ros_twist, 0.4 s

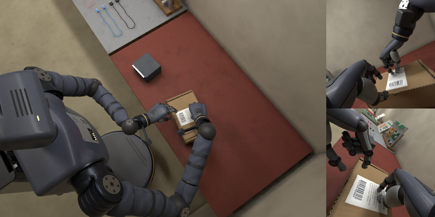R 535 -133 88, 9 16 -98, 43 88 18, 0, tips 8 38 124, 16 56 126, 6 44 74, -10 40 66, -21 39 60. L 445 -88 116, 56 -19 -81, -82 -4 -57, 19, tips 15 -23 125, 15 -71 125, 6 -44 74, -10 -41 66, -21 -39 59. Base. Camera 262 -318 1115, 16 27 -95, 80 -60 -4

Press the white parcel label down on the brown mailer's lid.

right_twist: {linear: {x: -0.116, y: 0.029, z: 0.010}, angular: {x: 0.00, y: 0.00, z: 0.00}}
right_gripper: {position: 0.010}
right_thumb: {thumb_x: 0.011, thumb_y: 0.002, thumb_z: -0.001}
right_index: {index_x: 0.000, index_y: 0.000, index_z: 0.000}
right_middle: {middle_x: 0.000, middle_y: 0.000, middle_z: 0.000}
right_ring: {ring_x: 0.000, ring_y: 0.000, ring_z: 0.000}
right_little: {little_x: 0.000, little_y: 0.000, little_z: 0.000}
left_twist: {linear: {x: 0.091, y: 0.162, z: 0.049}, angular: {x: 0.15, y: -0.01, z: -0.15}}
left_gripper: {position: 0.032}
left_thumb: {thumb_x: 0.000, thumb_y: 0.016, thumb_z: 0.000}
left_index: {index_x: -0.002, index_y: -0.013, index_z: 0.000}
left_middle: {middle_x: 0.000, middle_y: 0.000, middle_z: 0.000}
left_ring: {ring_x: 0.000, ring_y: 0.000, ring_z: 0.000}
left_little: {little_x: 0.000, little_y: 0.000, little_z: 0.000}
cmd_vel: {linear: {x: 0.000, y: 0.000}, angular: {z: 0.000}}
